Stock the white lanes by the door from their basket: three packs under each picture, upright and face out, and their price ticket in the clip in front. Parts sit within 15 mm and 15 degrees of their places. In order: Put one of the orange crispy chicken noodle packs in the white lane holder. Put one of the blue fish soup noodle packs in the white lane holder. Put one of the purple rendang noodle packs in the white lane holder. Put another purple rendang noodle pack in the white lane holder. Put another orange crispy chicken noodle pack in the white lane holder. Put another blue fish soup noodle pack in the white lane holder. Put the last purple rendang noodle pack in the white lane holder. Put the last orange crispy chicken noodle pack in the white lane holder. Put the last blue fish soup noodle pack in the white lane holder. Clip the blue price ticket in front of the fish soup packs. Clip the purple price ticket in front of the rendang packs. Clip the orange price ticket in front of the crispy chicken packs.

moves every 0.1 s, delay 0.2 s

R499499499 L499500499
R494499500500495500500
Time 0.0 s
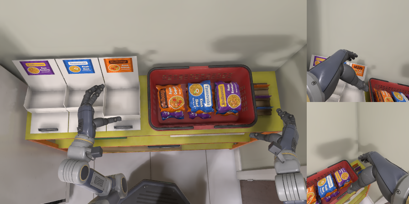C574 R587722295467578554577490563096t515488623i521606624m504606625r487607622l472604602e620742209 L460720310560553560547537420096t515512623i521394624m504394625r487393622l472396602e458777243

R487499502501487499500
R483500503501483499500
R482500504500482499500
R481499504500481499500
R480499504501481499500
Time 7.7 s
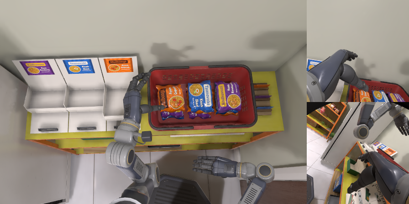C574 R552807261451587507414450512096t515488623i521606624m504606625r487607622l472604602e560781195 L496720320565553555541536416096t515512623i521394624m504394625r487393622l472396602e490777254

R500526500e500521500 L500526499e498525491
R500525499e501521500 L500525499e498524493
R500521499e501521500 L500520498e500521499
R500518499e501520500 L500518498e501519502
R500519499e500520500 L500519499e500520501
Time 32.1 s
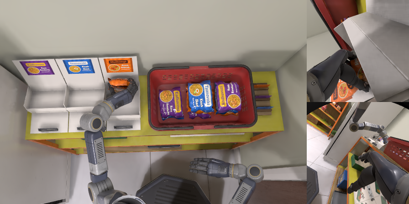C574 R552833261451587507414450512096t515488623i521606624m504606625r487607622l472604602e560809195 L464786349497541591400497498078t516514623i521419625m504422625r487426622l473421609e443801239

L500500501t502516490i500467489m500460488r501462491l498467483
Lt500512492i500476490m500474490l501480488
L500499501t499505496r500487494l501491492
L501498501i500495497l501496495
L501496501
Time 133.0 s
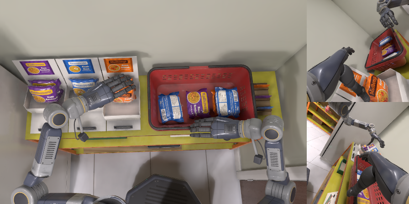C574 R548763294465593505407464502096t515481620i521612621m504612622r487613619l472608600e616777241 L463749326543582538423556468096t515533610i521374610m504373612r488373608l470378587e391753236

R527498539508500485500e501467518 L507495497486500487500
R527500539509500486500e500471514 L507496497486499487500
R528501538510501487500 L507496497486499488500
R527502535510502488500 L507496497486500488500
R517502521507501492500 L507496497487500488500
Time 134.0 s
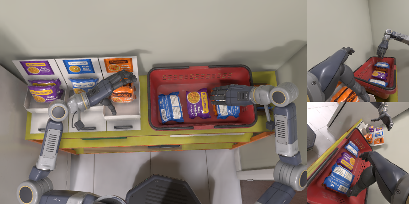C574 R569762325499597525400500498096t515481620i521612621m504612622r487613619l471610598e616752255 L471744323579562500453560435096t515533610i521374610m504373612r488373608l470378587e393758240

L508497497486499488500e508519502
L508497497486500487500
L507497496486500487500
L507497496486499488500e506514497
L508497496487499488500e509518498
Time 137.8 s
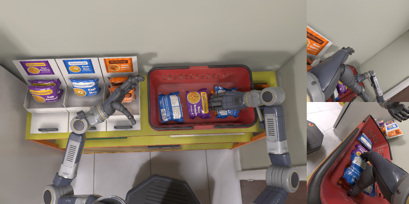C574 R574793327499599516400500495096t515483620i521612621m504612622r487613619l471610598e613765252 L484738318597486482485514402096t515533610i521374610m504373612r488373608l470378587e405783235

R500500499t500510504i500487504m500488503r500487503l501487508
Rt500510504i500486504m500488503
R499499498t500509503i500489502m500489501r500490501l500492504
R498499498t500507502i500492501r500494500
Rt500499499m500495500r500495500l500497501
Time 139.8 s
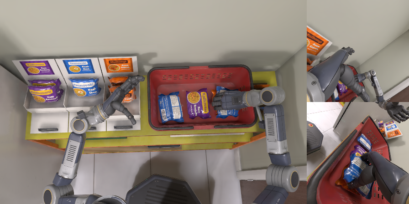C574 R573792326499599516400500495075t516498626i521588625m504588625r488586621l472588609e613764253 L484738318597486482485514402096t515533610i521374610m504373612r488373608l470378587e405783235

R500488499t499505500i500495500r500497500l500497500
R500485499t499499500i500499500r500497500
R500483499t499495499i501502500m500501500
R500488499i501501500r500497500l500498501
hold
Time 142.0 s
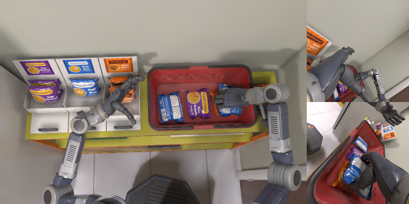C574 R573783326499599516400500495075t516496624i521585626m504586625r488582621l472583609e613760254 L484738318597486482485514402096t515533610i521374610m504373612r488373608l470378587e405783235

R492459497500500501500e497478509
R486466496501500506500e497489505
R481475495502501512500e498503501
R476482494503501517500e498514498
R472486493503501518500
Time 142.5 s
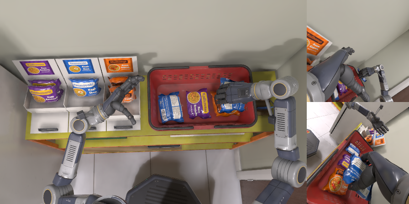C574 R568762326493598517400494495075t516496624i521585626m504586625r488581621l472583609e613750258 L484738318597486482485514402096t515533610i521374610m504373612r488373608l470378587e405783235

R469487492503501518500
R468488492503501519500
R468488492502501519500
R468488492502501518500
R468489492503501518500e489525495
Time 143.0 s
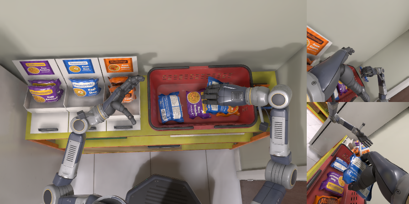C574 R551754322461589522408461496075t516496624i521585626m504586625r488581621l472583609e611761256 L484738318597486482485514402096t515533610i521374610m504373612r488373608l470378587e405783235

R467489492503501518500e487526494
R467489492503501518500e484526494
R468489492503501519500e481526494
R468490492503500519500e479526493
R467490492503501518500e477525493
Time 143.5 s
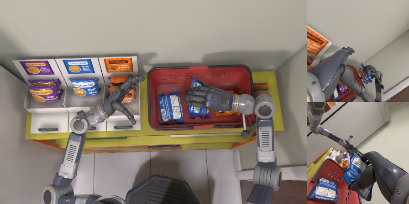C574 R532748319434570527426433495075t516496624i521585626m504586625r488581621l472583609e604775253 L484738318597486482485514402096t515533610i521374610m504373612r488373608l470378587e405783235

R467489492503501518500e476524492
R467489492503501518500e474523492
R467490492503501519500e473521491
R466490492503501519500
R466490492503501518500
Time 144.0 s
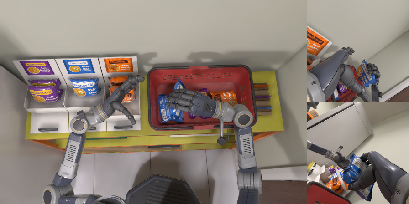C574 R513741315415543531453412492075t516495624i521585626m504586625r488581621l472583609e591788249 L484738318597486482485514402096t515533610i521374610m504373612r488373608l470378587e405783235

R469490493503501517500
R481494495502501511500
hold
hold
hold
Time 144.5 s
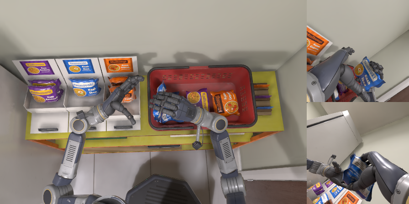C574 R497736313407517534478403489075t516495624i521585626m504586625r488581621l472583609e577797244 L484738318597485482485514402096t515533610i521374610m504373612r488373608l470378587e405783235

hold
hold
hold
R501499498
hold
hold
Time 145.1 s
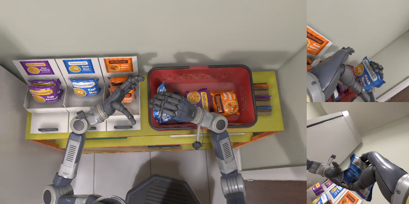C574 R498736313407517534478403489075t516495624i521585626m504586625r488581621l472583609e577797244 L484738318597486482485514402096t515533610i521374610m504373612r488373608l470378587e405783235

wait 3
L504498498t500500499m500499499r500499499l500499499
L518493497497500500500t500501498i500499498m500498498r500498498l500499498
L533488495494500500500i500499499e489481515
L535488494495500500500
L529491494497500500500
R501499498 L524494494
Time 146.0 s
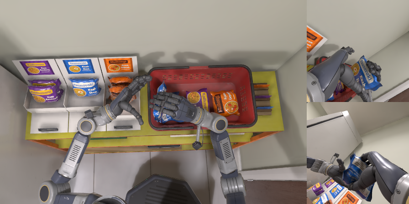C574 R498736313407517534478403489075t516495624i521585626m504586625r488581621l472583609e577797244 L493735317597485483484509402096t515534608i521373609m504372610r488371606l471379588e403779238

L521496495
L513497497
hold
L501499498
hold
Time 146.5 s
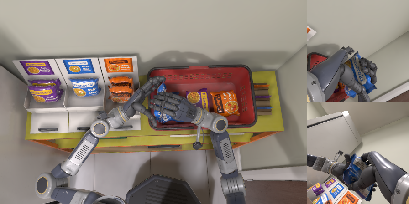C574 R498736312407517534478403489075t516495624i521585626m504586625r488581621l472583609e577797244 L503732316597484483484508402096t515534608i521373609m504371610r488371606l471379588e401774244

hold
hold
L501500499t500495505i500508507m500509507r500508507l501509508
Lt500490508i500512509m500512509r500511509l501512511
Lt500490508i500513509m500512509r500512509l501512510
L501499499t500491506i500514509m500512508r500512508l500511507
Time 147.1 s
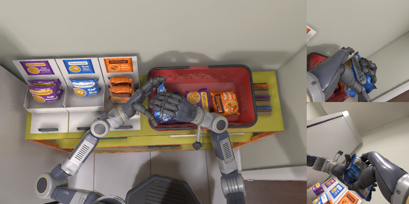C574 R498736312407517534478403489075t516495624i521585626m504586625r488581621l472583609e577797244 L503733315597484483484508402096t515532610i521376613m504376614r488375610l472385594e401774244

Li500512507m500512507r500512507l500507505
Lt500494503i500514506m500512505r500512505l500508505
Lt500494503i500514503m500513502r500512503
Lt500491505i500510502m500510501r500510501l501500500
Lt500489505m500506500l500501501
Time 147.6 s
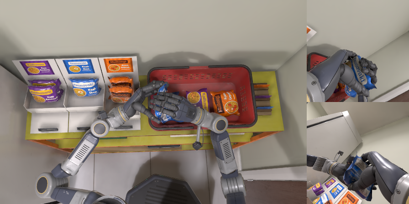C574 R498736312407517533478403489075t516495624i521585626m504586625r488581621l472583609e577797244 L503733316597484483484507401096t515522618i521394624m504393625r488393621l472399604e402774245

Lt500488506m499504501
Lt500486504
Rm500499500 Lt500493502i500506501r500508500l500504502
Lt500488503i500509502m500504500l500504502
Lt500481504i500515501m500509499r500510500l500506503
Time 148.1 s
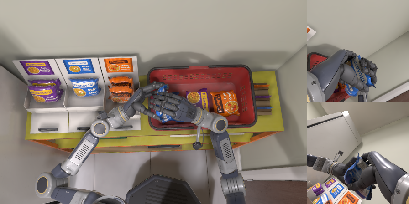C574 R498736312407517534478403489075t517495624i521585626m504586625r488581621l472583609e577797244 L503733316597484483484508402096t516512623i521400625m504400626r488400621l472402606e402774245

Lt500482505m500508500r500508501l500505502
L501499499t500487503r500507501l500505502
Rl500499500 Lt500493501m500503500r499507500l500505501
L500499500t499496501i500503500
Lt499498500i500502500
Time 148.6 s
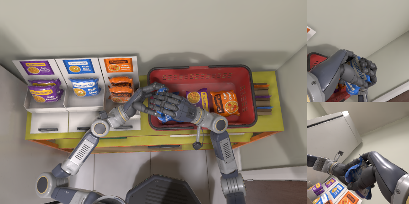C574 R498736312407517533478403490075t518495624i521585626m504586625r488581622l472583609e577797244 L504733316597484483484508402078t516503626i521411626m504408626r488409622l472408608e402774245

Lt500498500i500501500r500504500l500502500
L500500499t500498500
L500500500i500501500
Lr500504500l501502501
Lt500497501
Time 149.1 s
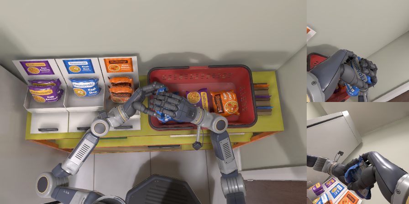C574 R498736312407517533478403489075t518495624i521585626m504586625r488581622l472582609e577797244 L503733316597484483484508402082t515507624i521412625m504409625r487411621l472411608e402774245

L500499499i500501500
L500499500l500502500
hold
hold
Lt500496501
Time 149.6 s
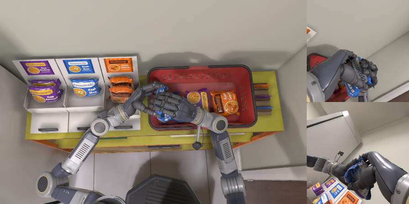C574 R498736312407517534478403490075t518495624i521585626m504586625r488581622l472582609e577797244 L503733317597484483484508402084t515509624i521412625m504410625r487412621l472412609e402774245

L500499499
hold
L500500499
hold
hold
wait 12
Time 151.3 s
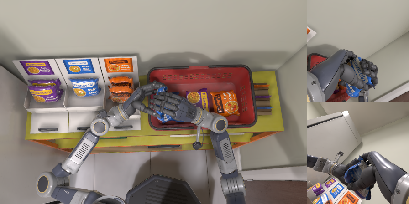C574 R498736312407517534478403490075t518495624i521585626m504586625r488581622l472582609e577797244 L503733317597484483484508402084t515510624i521412625m504410625r487412621l472413609e402774245

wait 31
Rl501500500
R502499498t497498500i500507500m500507500r500508501l500508498
R503499498t497491498i500519498m500519499r500520500l501516496
R504499498t498488496i500524495m500524497r500524498l500526490
R504499498t498489496i500519496m500519497
R504499497t498492496i500509497r500514497
R506498496t499497499l500504497 Lm500499500
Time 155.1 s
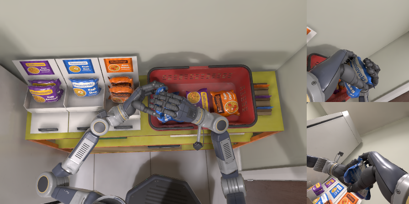C574 R499736312407517534478403489096t516488622i521602624m504602625r488599622l472599605e577797244 L503733317597484483484508402084t516510624i521412625m504410625r487412621l472413609e402774245

R510498495t500501500 L497500498500499501500
R518497493t501501501 L479505496498494504500
R525495490l499502498 L459510492496488507500e478480455
R532494486499499498500 L449512491495486509500e478475446
R536496484498499496500 L448512493495486509500e485476448
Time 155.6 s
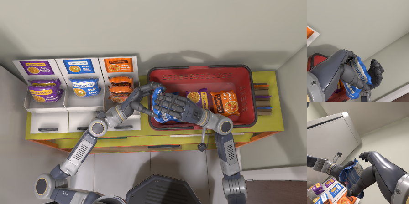C574 R504735311407517534478403489096t515482620i521611621m504612623r488612619l473608599e579798242 L499734317598486487488506401084t516510624i521412625m504409625r487413621l472413609e400773241

R531500489496499491500t500501500l499503498 L450511499496485509500e491478455
R521504493494498486500 L453508505496485508500e493476464
R515506494494498485500 L459505510497486507500e498488478
R513508493494498486500l500500499 L464503512498487507500e508518492
R512510490494499486500 L465503514498487507500e512532500
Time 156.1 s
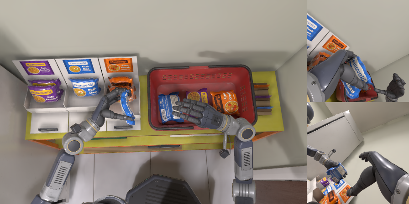C574 R519735305410531531466406494096t516482620i521611621m504612623r488612619l472610599e589797240 L471741316599502516516497401084t516510624i521412625m504409625r487413621l472413609e392760214

R514514486494499485500 L459504518497485507500e508520502
R516519481493498484500e521492494 L460505518497483507500e504508502
R516524477493498484500e520495491 L469505514498482505500e505510501
R516527474493498484500l500502498 L478504510499482503500e506514502
R516531471492498484500 L484503507500482502500e510520505
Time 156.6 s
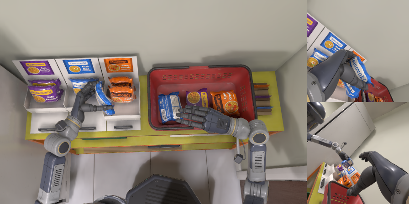C574 R527744299422558523441419504096t516482620i521611621m504612623r488612619l473607600e599791240 L449744326589516542543496410084t516510624i521412625m504409625r487413621l472413609e396769212

R515534469493498484500 L487503506500481502500e517530511
R513537469493498484500l499502499 L487503505500481501500e524538518
R511540471494498486500 L486503506500481501500e530540523
R508543474496499490500 L486504507500481501500e531536525
R505546478498499494500l499503498 L486505507500481501500e526526522
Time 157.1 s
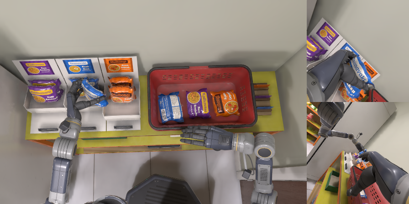C574 R536762283442581511420441511096t516482620i521611621m504612623r488612619l473606601e605793230 L439747332570519569571497430084t516510624i521412625m504409625r487413621l472413609e404782216

R502549481 L487505506500481501500e519517519
R501550484 L487505506500480501500e515512519
R500550485 L487505506500480501500
R499550486 L488505507500481502500
R498550487 L489507507500481502500
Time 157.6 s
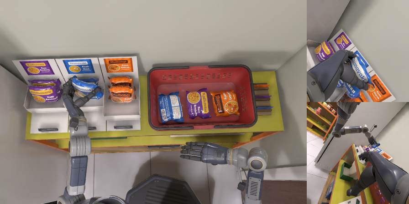C574 R538789272450587508414450512096t516482620i521611621m504612623r488612619l472610598e592806210 L430750337540520589591498459084t516510624i521412625m504409625r487413621l472413609e417795228

R499550487 L490507506500481501500e510503520
R499550486 L492508505500481501500e507500520
R499550486 L492511504500483501500
R499550487 L491518505500489501500
R499543488 L491526506500495501500
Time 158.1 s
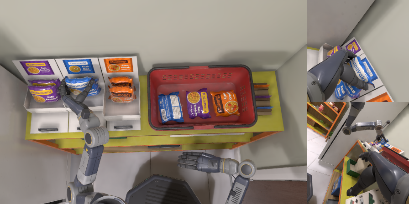C574 R537817265450586508414450512096t516482620i521611621m504612623r488612619l472610598e560811195 L423754341506521598600499494084t516510624i521412625m504409625r487413621l472413609e423798239

R500523493 L495532503e515513482
L499534501e517513479
R501499499 L500533500e519512480
L501528499e518511483
L500521497e515508487
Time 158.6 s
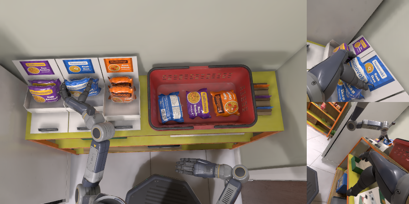C574 R537834260451587507414450512096t516482620i521611621m504612623r488612619l472610598e548809193 L418769344496521598600500504084t516510624i521412625m504409625r487413621l472413609e430803233

L500515497e512506490
L501512497e511505492
L501511497e509504493
hold
L500502499
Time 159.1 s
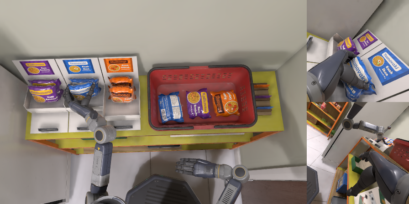C574 R537834260451587507414450512096t516482620i521611621m504612623r488612619l472610598e548809193 L419781343496521598600500504084t516510624i521412625m504409625r487413621l472413609e439808226

hold
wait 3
R500500500
hold
hold
hold
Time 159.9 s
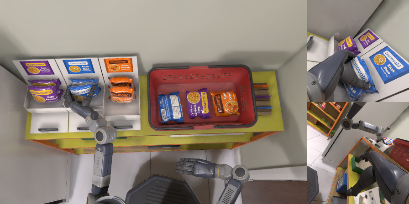C574 R537834260451587507414450512096t516482620i521611621m504612623r488612619l472610598e548809193 L419782343496522598600501504084t517510624i521412625m504409625r487413621l473413609e439808226

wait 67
Li501500500
L499502500t498502499i500492499m500493499r500494500l499495498
L499502501t498512495i500477494m500483497r500477496l497482492
L500502502t499519490i500472490m500472491r501471492l497470483
L499502502t500518490i500478491r501470489l497477487
Lt500511493i500485492m500486493r501481491l499485488
L495500500t498504496m500492495r501482491l499489488
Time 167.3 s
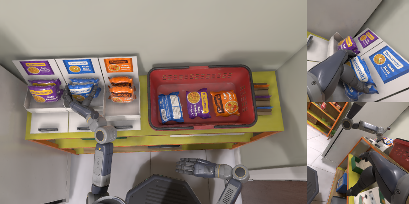C574 R537834260451587507414450512096t516482620i521611621m504612623r488612619l472610598e548809193 L419782344496522597600501504096t515520620i521392621m504392622r487394619l472396601e439808226

L493498500t499501498r501483491l499490489
L492495499t500500499r501485492l499490488
L491492499r501485491l499491489
L490487497r502486490l499493491
L489481495r503486490l500493491
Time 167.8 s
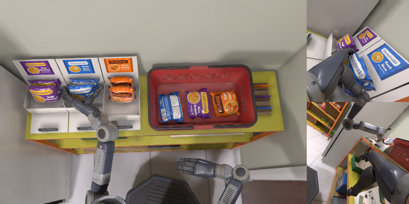C574 R537834260451587507414450512096t516482620i521611621m504612623r488612619l472610598e548809193 L421782345497522598600499503096t515531612i521377613m504376613r486380613l471381590e438807228

R499499499500500500500 L489474491r503488491
L491468489r500502501e485492506
L492463488r499508506l504491489e480489509
L501462490r499508506l502502502e479488514
L511466493498503503500r499505504l502505506e480487518
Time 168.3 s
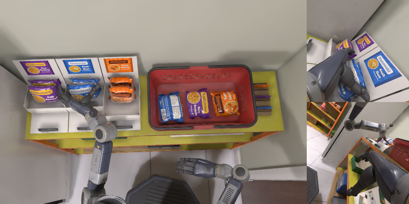C574 R537834260451587507414450512096t516482620i521611621m504612623r488612619l472610598e548809193 L419772343495521598600499505096t515531612i521377613m504375613r489366603l469375584e433805231

L519472496496505505500l502505506
L524480498493508508500
L527488501491511510500
L530492502490512511500e486485515
L532493503490512511500e486483519
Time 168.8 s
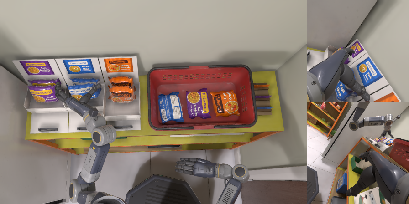C574 R537834260451587507414450512096t516482620i521611621m504612623r488612619l472610598e548809193 L425756340501527596600507497096t515531612i521377613m504375613r487375610l471379588e423798240

L534493503490512510500e488481522
L534493503490512510500e491480524
L533493502490512511500e493479525
R500500499 L533494501490512511500e495479527
L533495501490511510500e498478528
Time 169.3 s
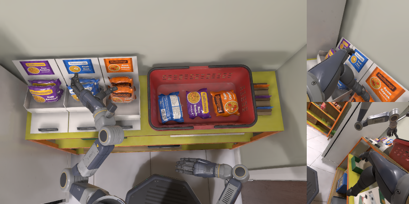C574 R537834260451587507414450512096t516482620i521611621m504612623r488612619l472610598e548809193 L443754342514546587593523472096t515531612i521377613m504375613r487375610l471379588e417788251

L534495501490511510500e501477528
L538495499490512511500e505476529
L541496498490512511500e509476531
L542498497490512511500e514476532
L543499496490512510500e517477530
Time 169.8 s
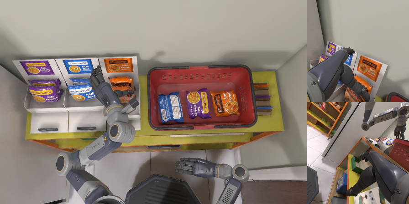C574 R537834260451587507414450512096t516482620i521611621m504612623r488612619l472610598e548809193 L462752342521566572579533448096t515531612i521377613m504375613r487375610l471379589e417776266

L543499495490512510500e522476529
L543499494490511511500e525478528
L542501494490511511500e526479525
L543502494490512510500e528480522
L545504493490512510500e532482520
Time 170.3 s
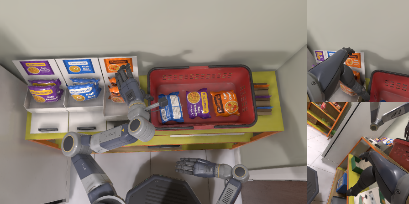C574 R537834260451587507414450512096t516482620i521611621m504612623r488612619l472610598e548809193 L485752340520582553558534426096t515531612i521377613m504375613r487375610l471379589e427763283

L548505492490512510500e537482519
L551507491491511510500e540484517
L553508490491511510500e543484514
L553509490491511510500
L553510490491511509500
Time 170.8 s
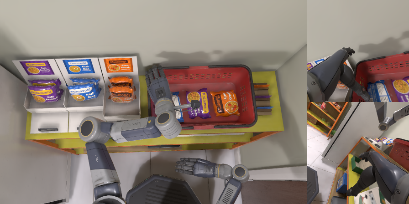C574 R537834260451587507414450512096t516482620i521611621m504612623r488612619l472610598e548809193 L510756336512594533534527410096t515531612i521377613m504375613r487375610l471379589e445753294

L553511489491511509500
L549510490492510509500e543487500
L530506493495506506500
L510501497
hold
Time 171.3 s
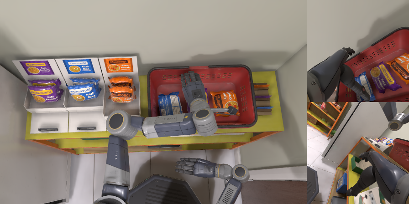C574 R537834260451587507414450512096t516482620i521611621m504612623r488612619l472610598e548809193 L538762330498599515510515402096t515531612i521377613m504375613r487375610l471379589e470746297

L497499500500500499500
L499502500t500502498i500498498m500498499r500499498l500499499
L505517502498500499500
L509533504496501499500
L511540505496501499500
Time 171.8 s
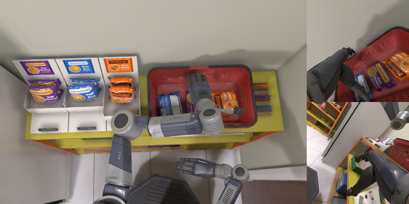C574 R537834260451587507414450512096t516482620i521611621m504612623r488612619l472610598e548809193 L541763330497599513508513401096t515531611i521376612m504375613r487375610l471379588e472746297

L511540504496500499500
L511540504496500499500e505517495
L510540504496500500500e504515495
L507536502e502515495
L504532500499501499500e499514496
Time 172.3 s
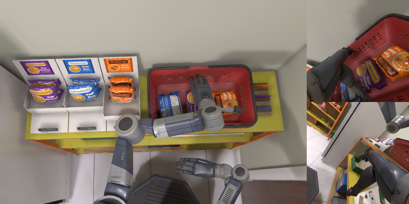C574 R537834260451587507414450512096t516482620i521611621m504612623r488612619l472610598e548809193 L547783332498600505508505400096t515533610i521375611m504374612r487374608l470378588e475756294

L501528500
L499525500
L499520499
L499513499
L500506499
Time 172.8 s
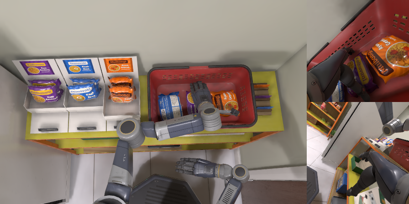C574 R537834260451587507414450512096t516482620i521611621m504612623r488612619l472610598e548809193 L549801333499600502507502400096t515533610i521375611m504374612r487374608l470378588e475764292

Lt500500501
hold
Lt500499501
L499500499
hold
Lt500498501
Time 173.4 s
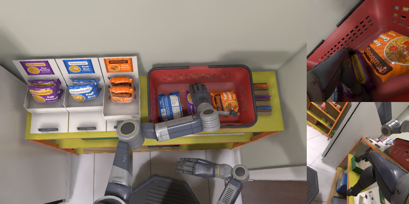C574 R537834260451587507414450512096t516482620i521611621m504612623r488612619l472610598e548809193 L549804333499600502507502400096t515533610i521375611m504374612r487374608l470378588e474765291

Lt500497502i500501501m500503502r500501502l501502502
L500499500t500490507i500510508m500512508r500510508l501509509
Lt500487509i500511509m500513509r500511509l501510509
L499498501i500512509m500513509r500513509l501510509
L499499500i500514508m500515508r500513507l501511508
L499499501t500492504i500516507m500516507r500514505l500510507
L500499500t500493504i500517505m500517505r500513503l500510506
